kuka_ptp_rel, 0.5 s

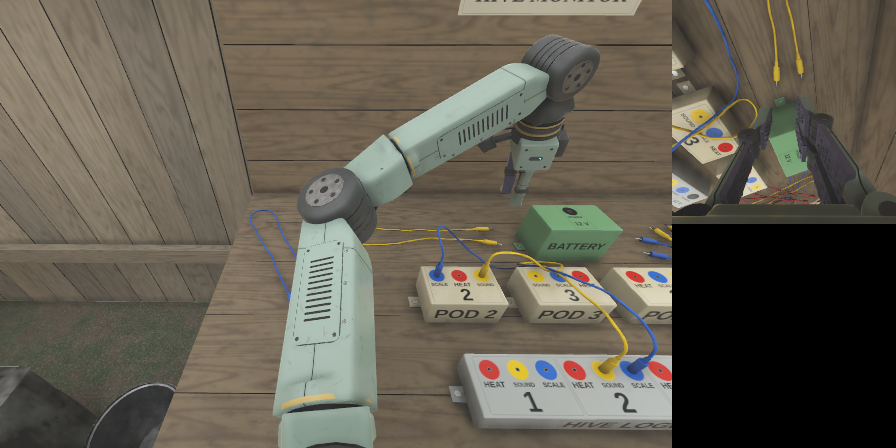R joints -5 97 64 79 95 101 -149, 737 -363 169, 18 -23 -96, 94 -24 23, 26. Torso joints 612. Base. Head 0 40. Camera 241 0 501, 76 0 -64, 0 -100 0

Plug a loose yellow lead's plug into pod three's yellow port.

PTP_REL {A1 2.33, A2 -2.81, A3 5.01, A4 -10.05, A5 -4.16, A6 0.06, A7 -7.46}
